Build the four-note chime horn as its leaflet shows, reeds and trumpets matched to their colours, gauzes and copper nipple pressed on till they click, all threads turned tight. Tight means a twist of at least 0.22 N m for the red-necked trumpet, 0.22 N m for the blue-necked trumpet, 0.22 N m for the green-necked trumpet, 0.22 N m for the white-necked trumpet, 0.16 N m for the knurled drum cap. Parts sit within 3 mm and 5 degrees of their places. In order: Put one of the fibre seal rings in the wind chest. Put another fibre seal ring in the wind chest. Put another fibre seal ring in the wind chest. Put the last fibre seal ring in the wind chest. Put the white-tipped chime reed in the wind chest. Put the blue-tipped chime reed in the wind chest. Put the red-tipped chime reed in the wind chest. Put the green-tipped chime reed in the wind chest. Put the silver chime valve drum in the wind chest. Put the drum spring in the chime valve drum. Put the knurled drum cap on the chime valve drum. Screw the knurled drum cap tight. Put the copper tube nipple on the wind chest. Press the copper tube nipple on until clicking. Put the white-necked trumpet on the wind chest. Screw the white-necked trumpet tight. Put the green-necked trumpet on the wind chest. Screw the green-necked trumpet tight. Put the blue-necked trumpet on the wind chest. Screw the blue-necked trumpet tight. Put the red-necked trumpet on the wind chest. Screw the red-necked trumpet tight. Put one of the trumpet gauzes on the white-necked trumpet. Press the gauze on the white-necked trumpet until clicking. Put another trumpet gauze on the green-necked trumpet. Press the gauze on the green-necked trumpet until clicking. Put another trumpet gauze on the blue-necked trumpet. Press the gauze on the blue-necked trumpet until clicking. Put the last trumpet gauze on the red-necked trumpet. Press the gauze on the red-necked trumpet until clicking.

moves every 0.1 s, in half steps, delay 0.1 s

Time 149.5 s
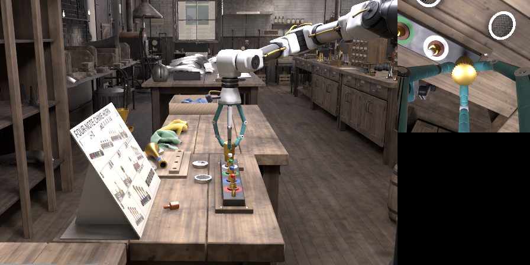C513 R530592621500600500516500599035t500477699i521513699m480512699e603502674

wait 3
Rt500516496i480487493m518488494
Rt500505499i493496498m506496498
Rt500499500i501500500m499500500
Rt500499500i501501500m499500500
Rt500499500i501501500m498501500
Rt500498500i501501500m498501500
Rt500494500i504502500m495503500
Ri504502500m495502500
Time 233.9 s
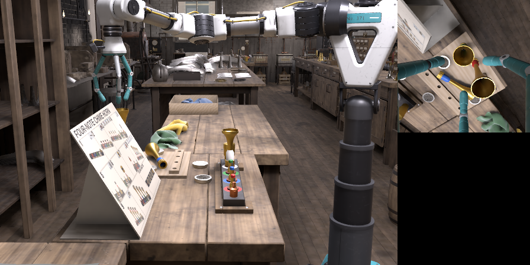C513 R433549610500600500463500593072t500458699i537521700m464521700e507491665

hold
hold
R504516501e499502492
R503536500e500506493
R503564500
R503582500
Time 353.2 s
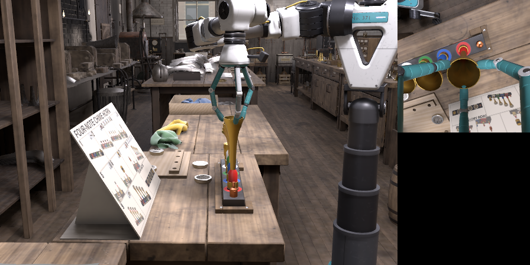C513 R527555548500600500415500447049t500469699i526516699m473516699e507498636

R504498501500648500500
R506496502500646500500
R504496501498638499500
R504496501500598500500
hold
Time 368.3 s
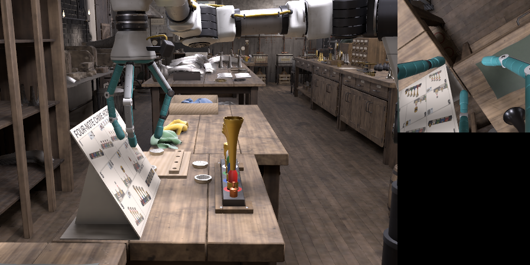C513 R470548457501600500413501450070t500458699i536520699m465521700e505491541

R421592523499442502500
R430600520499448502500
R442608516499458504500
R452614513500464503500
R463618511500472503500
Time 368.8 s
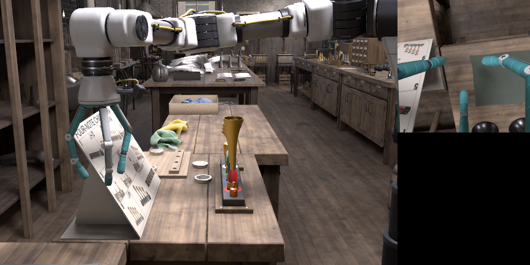C513 R453570461501600500440501420070t500458699i536520699m465521700e505497538

R471620509499478502500
R484620506499484502500
R489616505499490502500
R496598502
R500576503
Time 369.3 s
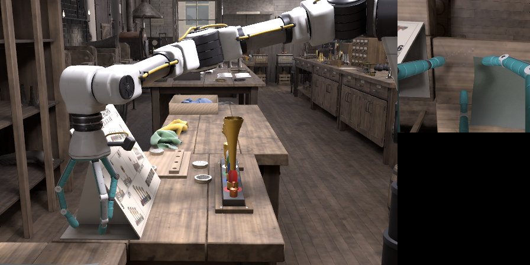C513 R447597463501600501452501412070t500458699i536520699m465521700e507506532

R503542502
hold
R504500501499500502500
hold
hold
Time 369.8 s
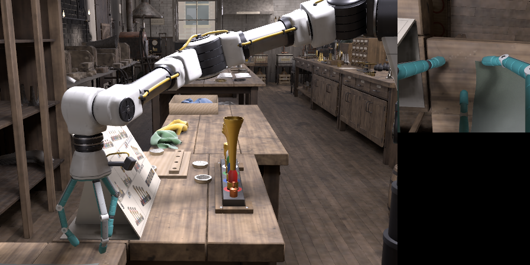C513 R447605463500600500452500412070t500458699i536520699m465521700e509511529

R503474502
R503450502
R503416502
R504396501
R504382501e490454510
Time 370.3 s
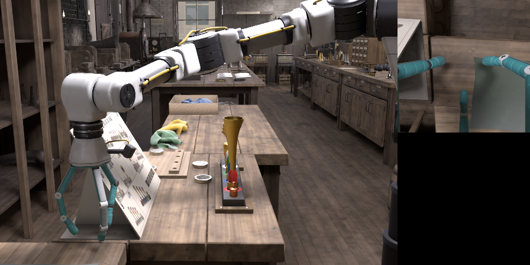C513 R447596463500600500452500412070t500458699i536520699m465521700e508508532

R504376501
R504374501
R504376501
R503376502
R503376502
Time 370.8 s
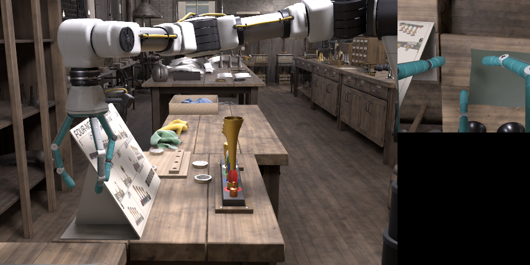C513 R447570463500600500452500412070t500458699i536520699m465521700e506499535

R503376502
R504382501
R504400501e499466480
R504424501e500468483
R506454502e501482488
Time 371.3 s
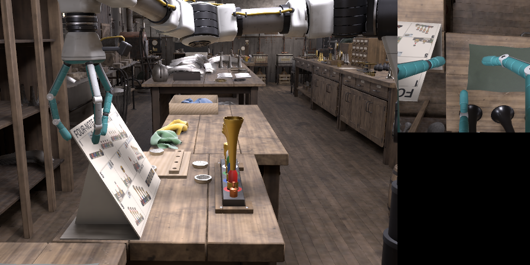C513 R447545463500600500452500412070t500458699i536520699m465521700e505491534

R504478501
R504492501
hold
hold
hold
B496498499
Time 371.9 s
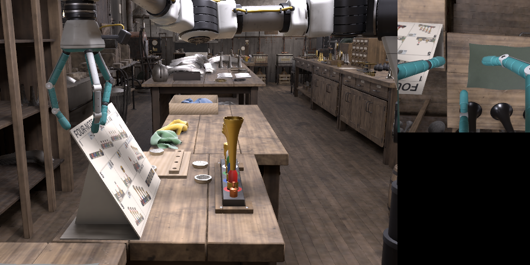C513 R447541463500600500452500412070t500458699i536520699m465521700e505488533

B489494496
B481490493
B473486491
B465482489
B459479486
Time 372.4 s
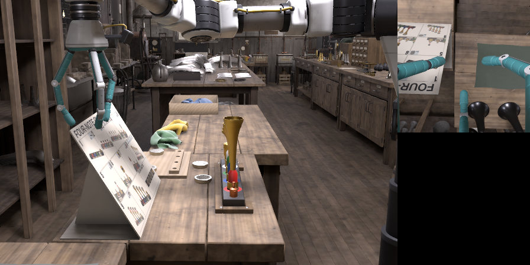C513 R447541474500600500450500413070t500458699i536520699m465521700e506488544

B453476484
B447474482
B443472481
B440470479
B438469478
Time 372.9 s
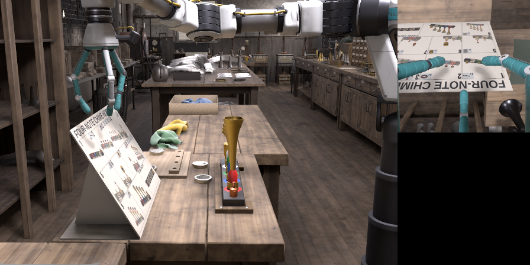C513 R445542516500600500445500416070t500458699i536520699m465521700e509488581

B436468478
B436468478
B437469479
B439470479
R507496497 B442471480
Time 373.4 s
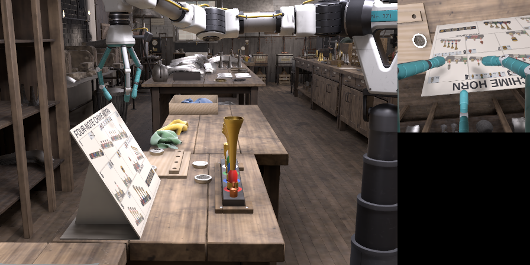C513 R448542570500600500439500421070t500458699i536520699m465521700e516488630

B446473481
B451475483
B456478485
B463481487
B470485490
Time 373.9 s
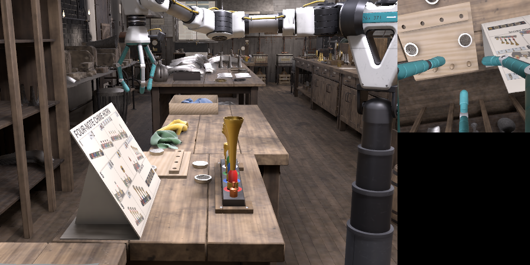C513 R454542615500600500434500425070t500458699i536520699m465521700e526488670

B478489493
B486493495
hold
hold
hold
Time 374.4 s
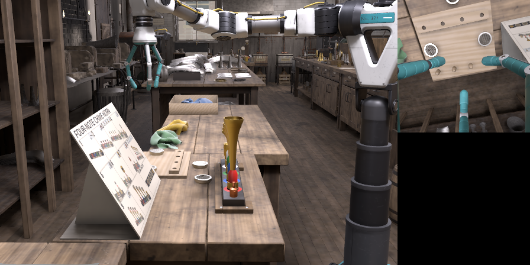C513 R457541631500600500432500427070t500458699i536520699m465521700e530488684

hold
hold
hold
hold
hold
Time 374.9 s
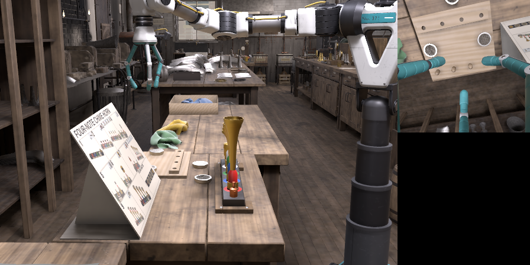C513 R457541631500600500432500427070t500458699i536520699m465521700e530488684

hold
R523506502500506500500t500502500i498499500m502499500
R543520501500514500500t500504500i495497500m505496499
R568546501500524500500t500512498i485492497m515491497
R580568500500530500500t500501500i500501500m499500500
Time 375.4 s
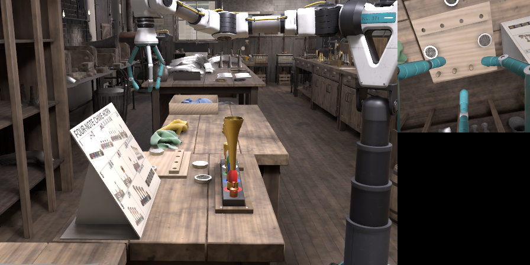C513 R459543631500600500429500429066t500460699i534519699m467520700e531489687

R588586500500532500500i504503501m495503501
R590594500500532500500
R589598499498532499500
R589600499498532499500i501500500
R586602499498530499500
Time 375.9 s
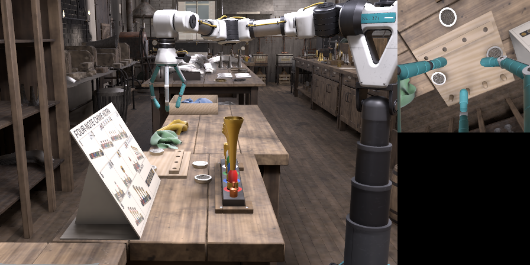C513 R477562631499600501415500448064t500461699i533519700m467519700e536494702

R583604500500530500500
R580606500498528499500
R578606501498528499500e512512521
R573608500498526499500e510514514
R563604500500522500500
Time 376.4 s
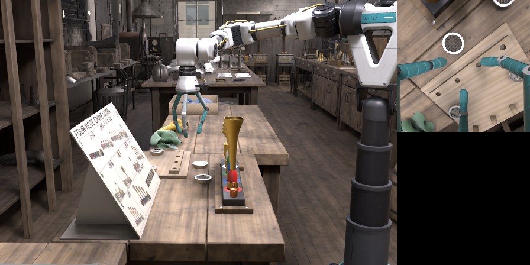C513 R495586631500600500405500468065t500461699i534519700m467519700e540498710

R547592499500516500500
R532572500500510500500
R517542500
R507518500
hold
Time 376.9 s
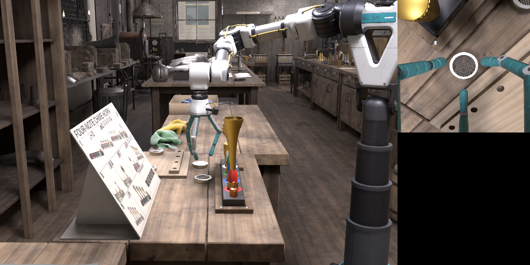C513 R504605631500600501402500480065t500461699i534519700m467519700e540502710

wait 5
R501496498
hold
hold
hold
R503512500
R503528500
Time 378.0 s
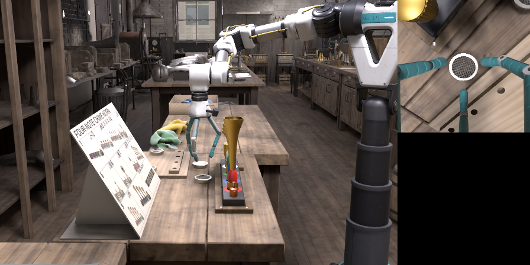C513 R504605631500600501402500480065t500461699i534519700m467519700e540502710

R504538501
R502536501499500502500
R504522501
hold
hold
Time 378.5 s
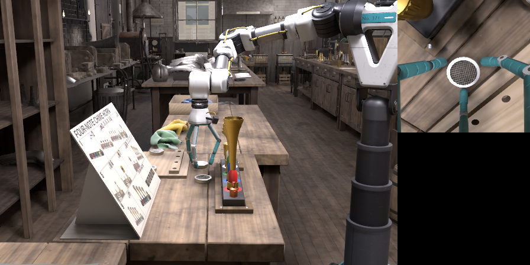C513 R504612631500600500402500480065t500461699i534519700m467519700e540505708

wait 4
R503498502
hold
hold
hold
Rt500503500i497499500m503498500
Rt500505500i495497500m505497500
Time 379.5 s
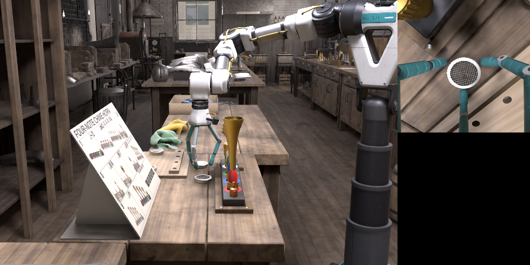C513 R504612631500600500402500480065t500462699i534519700m467519700e540505708

Rt500505500
Rt500505500i495497500m505497500
Rt500501500i499500500m505497500
Rt500505499i493496498m506496498
Rt500510497i487492496m513493496
Rt500515496i481489494m518490494
R503494500i482489495
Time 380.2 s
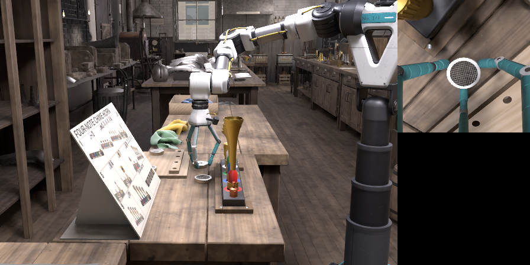C513 R504612631500600500402500480053t500467699i529517699m472516699e540505708

R503476500
R504450498
R505420496500496500500
R509396494500492500500
R514384490500486500500
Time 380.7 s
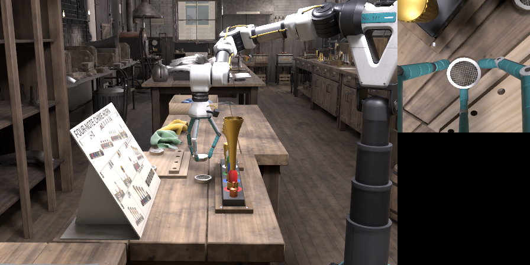C513 R504603631499600500402499479052t500468699i528517699m473516699e541503710

R520378482500478500500
R528380473501466498500
R535382464501454498500
R545390453501442498500e487478481
R553400445500430500500e483486471
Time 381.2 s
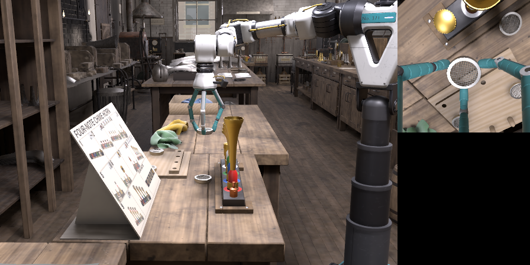C513 R509578625500600500410499456052t500468699i528517699m473516699e540496712

R566416434500416500500e480494462
R573434427500404500500e478506451
R577462422501398498500e475510441
R574488422501400498500
R557516442500424500500
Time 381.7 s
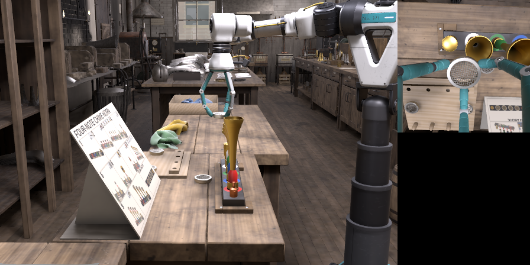C513 R523563610500600499458499409052t500468699i528517699m473516699e536495703

R536532466500454500500
R516528487
hold
R503502500
hold
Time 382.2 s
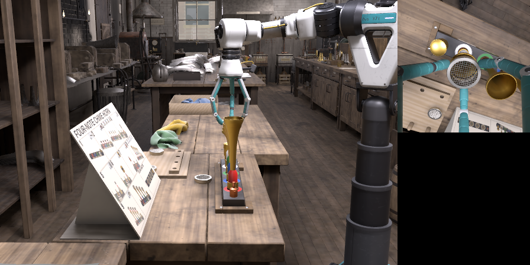C513 R529568604500600500484500401052t500468699i528517699m473516699e534499696

hold
R503502502
R502508501
R502516501
R503520500
